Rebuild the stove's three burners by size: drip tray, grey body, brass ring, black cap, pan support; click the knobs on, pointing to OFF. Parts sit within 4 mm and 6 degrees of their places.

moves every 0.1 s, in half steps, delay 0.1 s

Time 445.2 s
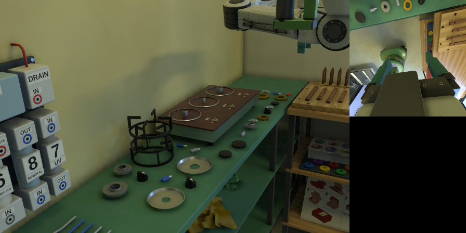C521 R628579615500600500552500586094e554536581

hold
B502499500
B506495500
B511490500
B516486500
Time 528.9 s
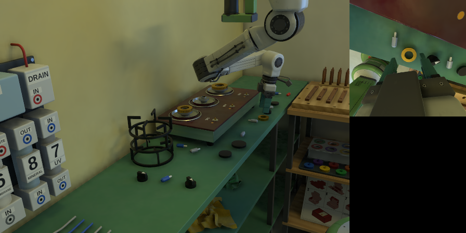C521 R596653644486599500503500600063e528591611

hold
hold
hold
hold
R500516500
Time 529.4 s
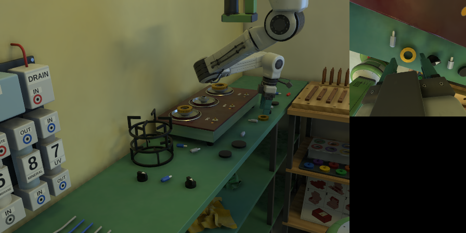C521 R597654644486599501503500600063e529592611

R497532501
R495538502
R495534502500500500474
R498522499e501502498
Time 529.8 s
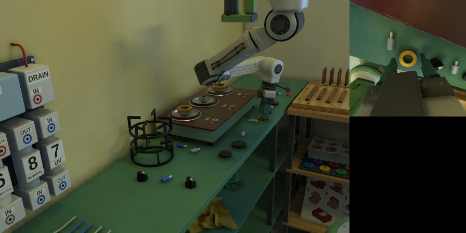C521 R596661644486599501503500600063e529594609

R500508500
hold
hold
hold
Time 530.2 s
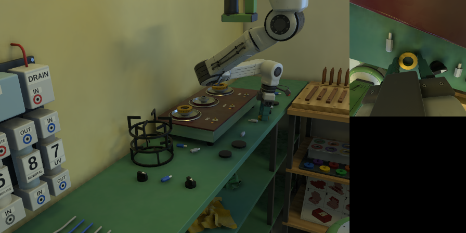C521 R596663644486599501503500600049e529594609

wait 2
R500486500
R498470499
R493442501
R483418503e478462509
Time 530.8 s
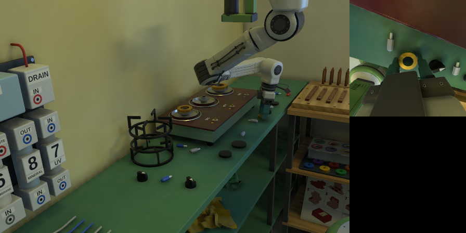C521 R595660644486599501503500600049e529594609

R461408507500504500500e463446502
R439412510499510502500e451440486
R418428512499516502500e443438467
R403444514500522500500e439434449
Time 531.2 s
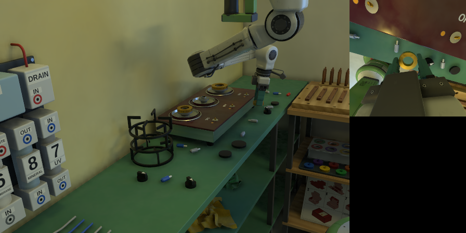C521 R587642645486599501507500600049e521584609

R395458516498528499500e440438436
R393466516500530500500e448440434
R393472517500530500500e454444432
R391476516500532500500e463452432
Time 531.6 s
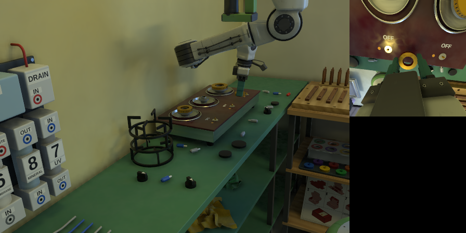C521 R566632649487599504526500597049e508570596

R391480516500530500500e471460434
R391488516502528501500e479468440
R398500516501522503500e486480453
R410510513499514502500e491492464
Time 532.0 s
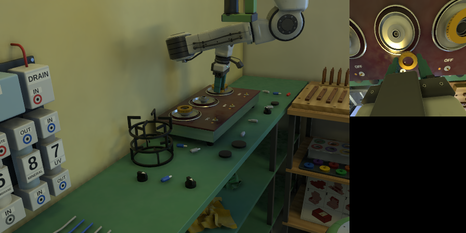C521 R542628653488599507546500589049e502561581

R437512509500508500500e496496478
R462510505
R483506503
hold
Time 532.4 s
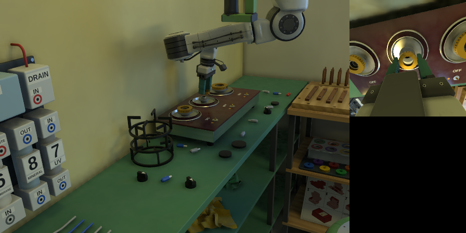C521 R527630655488599507553500585049e500560576

hold
hold
hold
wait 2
R500510500
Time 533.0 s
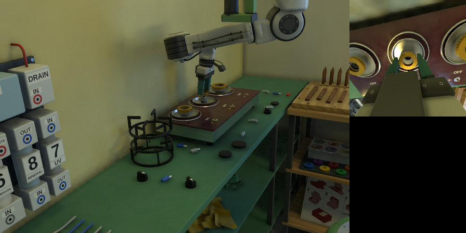C521 R527631655488599507553500585049e500560576

R500522500
R500524500
R500520500
R500512500
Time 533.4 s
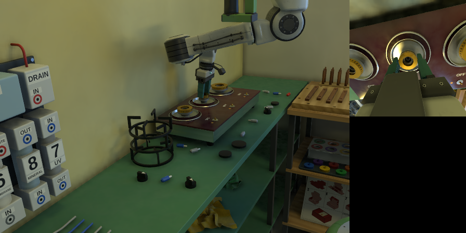C521 R527635655488599507552500585049e501563576

hold
hold
R501500498500500500510
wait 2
R502500501
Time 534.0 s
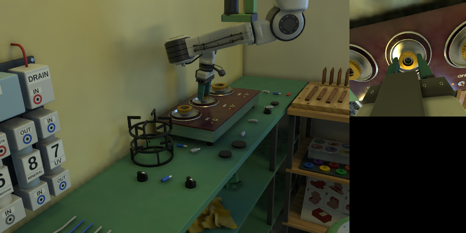C521 R527636655488599507552500585050e501564576

hold
hold
hold
hold
R500486500
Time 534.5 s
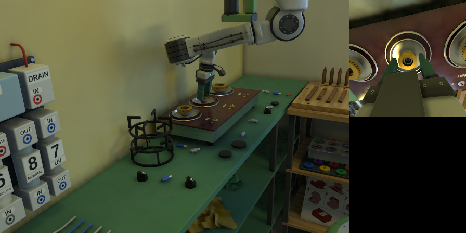C521 R527636655488599507552500585059e501564576

R499472497
R501464480
R501464458498500499504e491476464
R501476427e491478435
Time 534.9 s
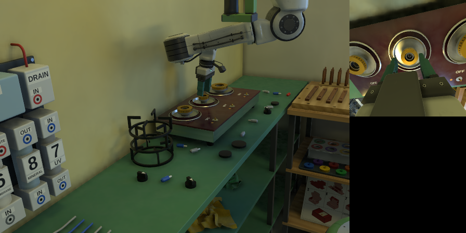C521 R527631653488599507553500585059e500561574

R504492399497500496500e494488405
R506504382496500494500e501494386
R506508377496500494500e510494378
R505510375495500493500e519494373
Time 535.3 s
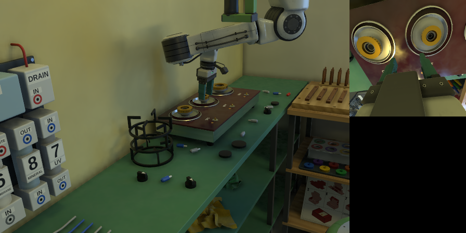C521 R528629630491599506553500585063e499558555

R505510375495500493500e529490371
R505512375495500493500e540486372
R505514375495500493500e559504366
R505516375495500493500e578516364
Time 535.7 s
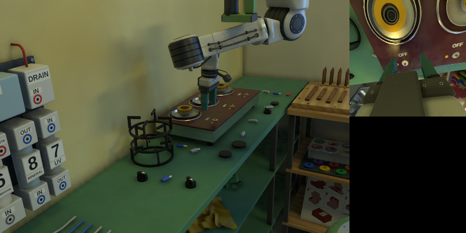C521 R529631603496600503553500585063e506556527

R506518377496500494500e587502372
R505522388497500496500e597512388
R505526406e592512407
R504522435498500499500e563502442
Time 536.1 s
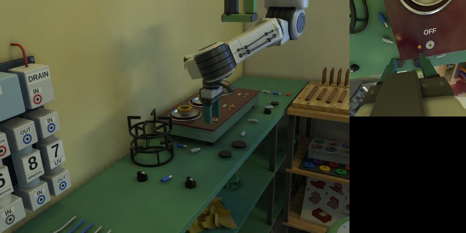C521 R530636578500600501553499585063e524558499

R500514460
R497508483
hold
R500500500
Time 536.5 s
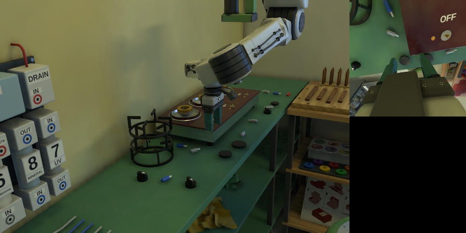C521 R530639570500600500553500585063e534558490

hold
B499501500
B492503500
B481508500
B472512499
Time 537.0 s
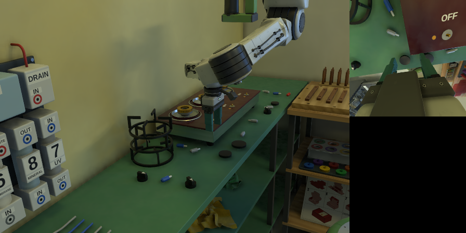C521 R530639569500600500553500585063e535558489

B469514499
B474511500
B486506500
hold
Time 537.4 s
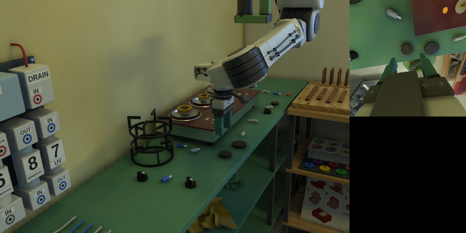C521 R539639558500600500553500585063e543558478

hold
hold
hold
hold
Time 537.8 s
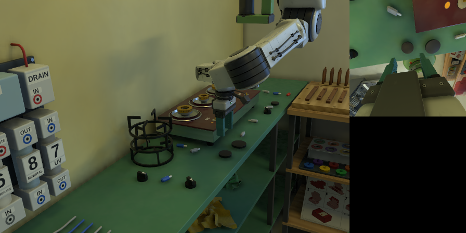C521 R539639557500600500553500585063e543558478

hold
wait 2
R500514500
R500530500
R501550498
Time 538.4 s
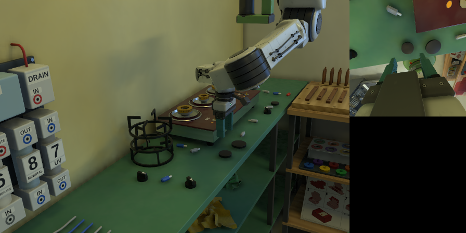C521 R539641557500600500553500585063e543559478

R501564498
R501572498
R501570498
R501556498
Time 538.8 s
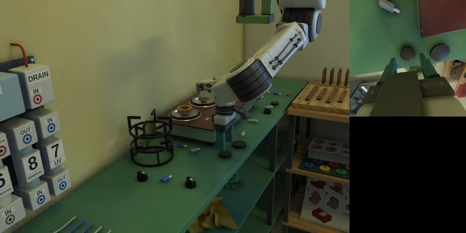C521 R539655557500600500553500585063e545567479

R500538500500500500474
R502520501
R500508500
hold
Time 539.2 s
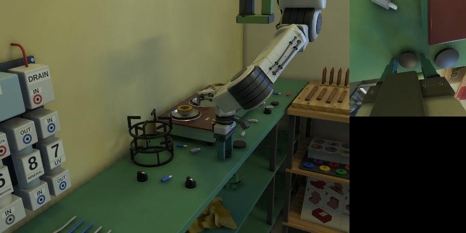C521 R539662557500600500553500585063e546573480

hold
hold
hold
hold
hold
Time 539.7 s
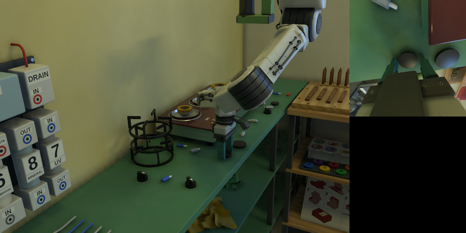C521 R539663557500600500553500585054e546573480

hold
hold
R500482500
R499462502
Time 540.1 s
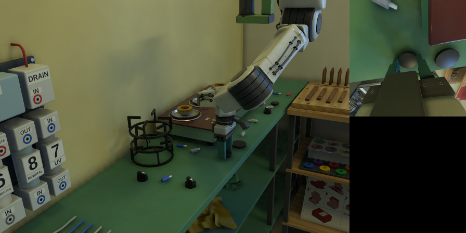C521 R539663557500600500553500585048e546573480

R495432509e483460498
R490408520e471450503
R476402539e454456524
R462412562e438468547
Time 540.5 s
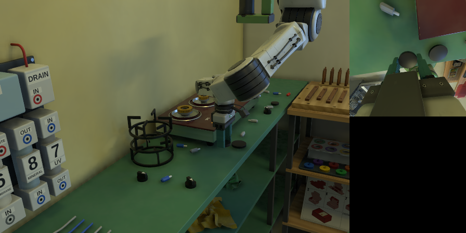C521 R538649559500600500553500585048e543565480

R448428586e423480573
R440444602e418490591
R435456611e422492602
R432464611e431494609
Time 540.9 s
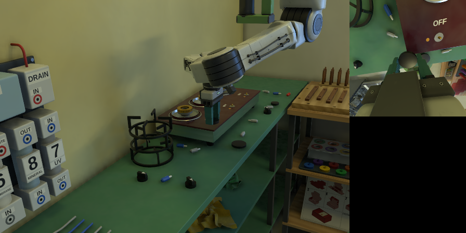C521 R529634573500600500553500585048e527560495

R431472613e441496611
R433480614e451496610
R437492607e462496606
R443504595
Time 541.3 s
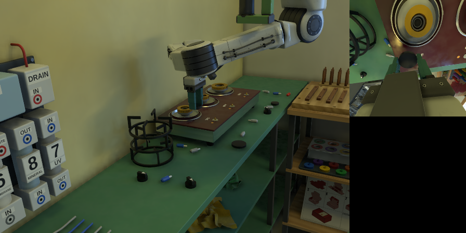C521 R513627600501600500553500585048e514559519

R458512566
R474514538
R487508516
hold
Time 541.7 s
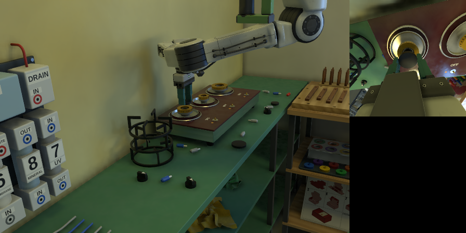C521 R504628616500600500553500585048e510560534

hold
hold
hold
R500500500
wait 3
R500510500500498500500
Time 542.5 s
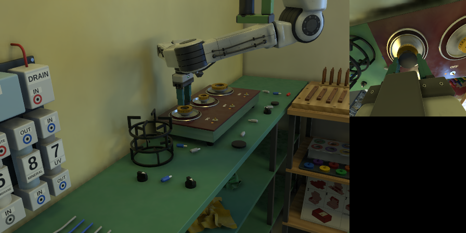C521 R504629616500600500553500585048e510561535

R500522500
R500524500
R500520500
R500512500
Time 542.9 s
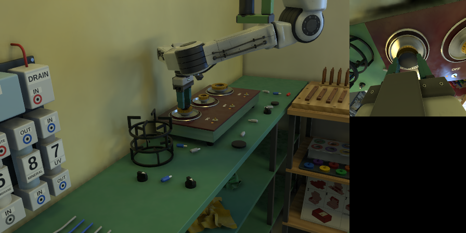C521 R504633616500600500552500585048e510563535

hold
hold
R500502500500500500511
hold
hold
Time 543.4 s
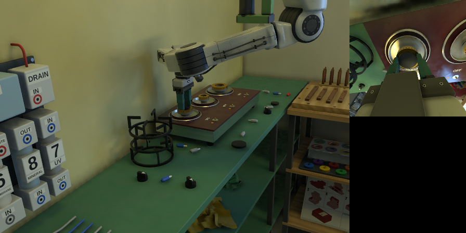C521 R503634616500600500552500585048e511564535

hold
hold
hold
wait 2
R500484500
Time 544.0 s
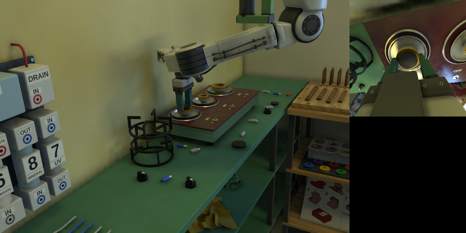C521 R503634616500600500552500585059e511564535

R504468497500502500500e496476496
R516458486500506500500
R531458473501514503513
R551474461501532503500
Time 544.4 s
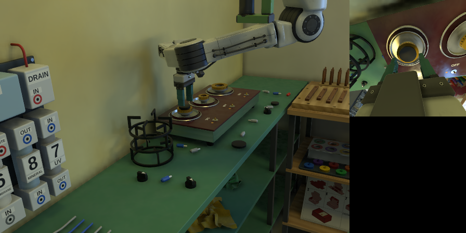C521 R505629615500600500554500584059e510560533

R563494451503550504500
R566508448504560502500e515494440
R564512449505566503500e517492444
R560514452505568503500e518492446
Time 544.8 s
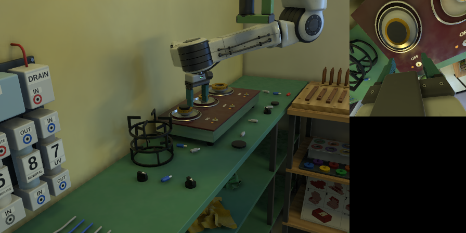C521 R519627604498600503582500557072e512558522

R559514454504568502500
R558516456504570500500
R558516456507570499500
R561516455507568499500
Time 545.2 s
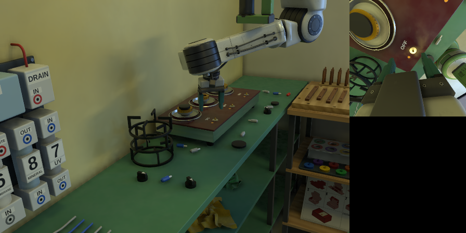C521 R532630594499600509600500509072e517557511

R562516453504566500500e528504449
R568516449504564497500e536520447
R570520446504558497500
R566528450503540499500
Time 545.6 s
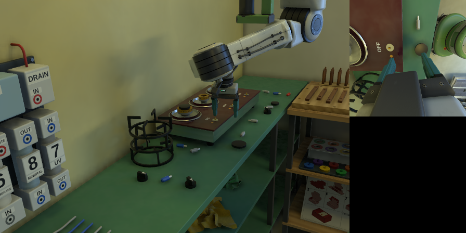C521 R546634584505599512592500461072e523558499

R553540457503522499500
R533566474
R513582488498502499500
R504570497
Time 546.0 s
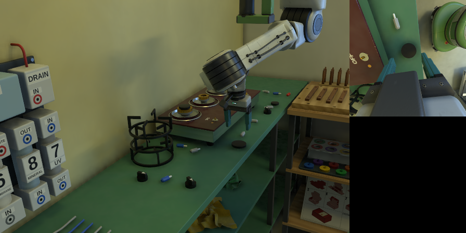C521 R555645576507599513585500448072e530563492

R501546498500500500500
R501522498
R500506500
hold
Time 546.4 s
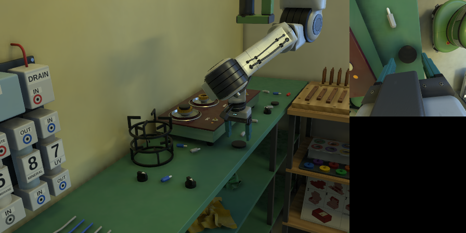C521 R555654576507599512585500447072e531569493

hold
hold
R501514503
R502528505
R502534505
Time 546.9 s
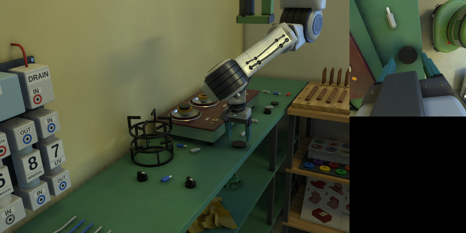C521 R555655576507599512585500447072e531570493

R503532504500500500473
R502522501
R501510503
hold
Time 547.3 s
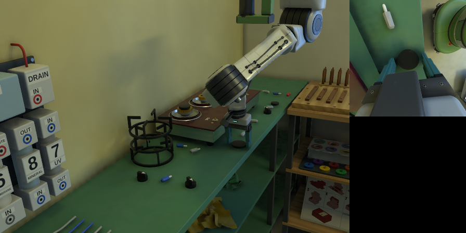C521 R556662577507599512585500447068e532574495

R500500500
hold
hold
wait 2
R500482500
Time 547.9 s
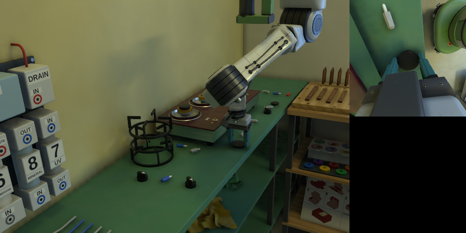C521 R556662577507599512585500447057e532575495

R501462503
R499434515
R498412530500498500500
R499406547500492500500
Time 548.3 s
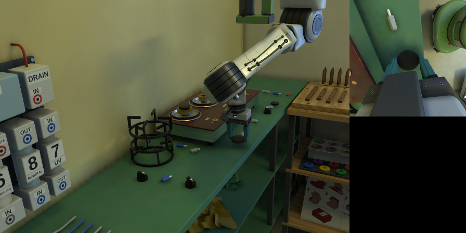C521 R556654578507599512585500447057e530571495

R500416558500486500500
R497442577500478500500
R495468594500468500500
R496482606500460500500
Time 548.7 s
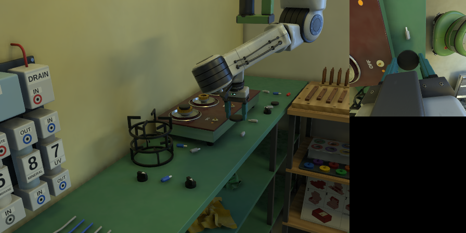C521 R555637591506599513590500456057e522569507

R495482607500454500500
R495482607500452500500
R496484606502448501500
R495484603502446501500
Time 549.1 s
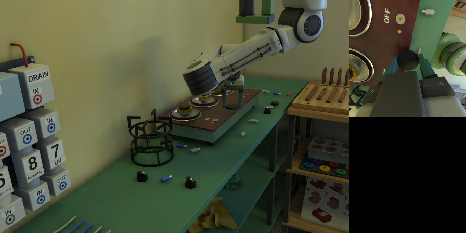C521 R554633614502599513599499488057e516578532

R493484602502446501500e500512610
R493484602500446500500e503504609
R494482600500446500500e509502606
R494482600502446501500e516500602
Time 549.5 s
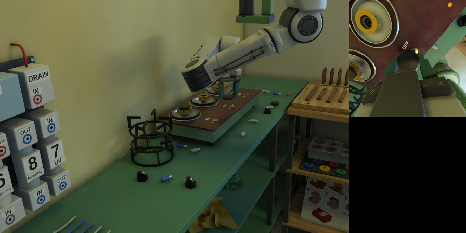C521 R553630636497599513596500528057e516582556

R495484603502448501500e520494602
R494484605502450501500e525488602
R493484606501452503500e529482602
R493488611501454503500e536478601
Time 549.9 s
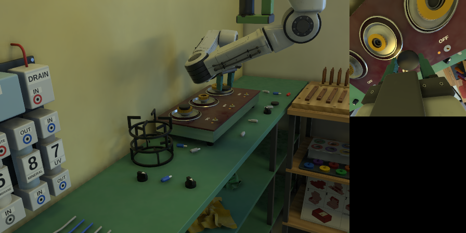C521 R552626658492599510578500563057e520581579

R494494614502458501500e543476600
R493504611502470501500e546476591
R493512602502482501500e549480581
R496514574502490501500e538484557
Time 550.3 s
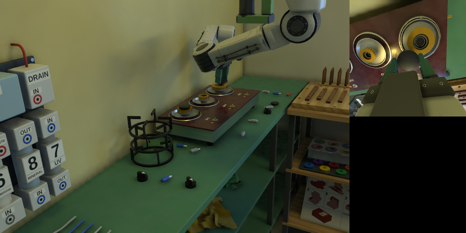C521 R551626682489599507556501583057e530576600

R497512546
R494508521
R496502507502502501500
hold
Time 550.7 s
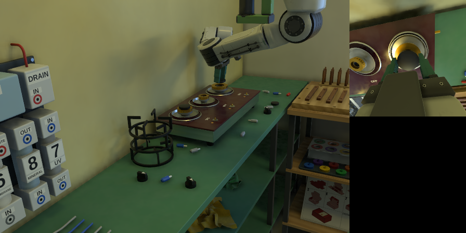C521 R550628693488599507552500586057e536574609

hold
hold
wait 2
R499510497
R499520497
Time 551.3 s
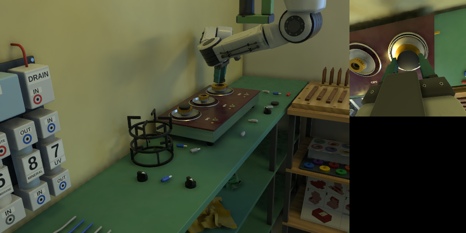C521 R550628694488599507552500585057e536574609

R500524500
R500518500
R500510500
hold
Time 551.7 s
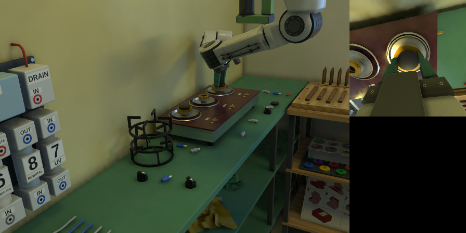C521 R550633693488599507552500585057e537576609

hold
R500500500500500500511
hold
hold
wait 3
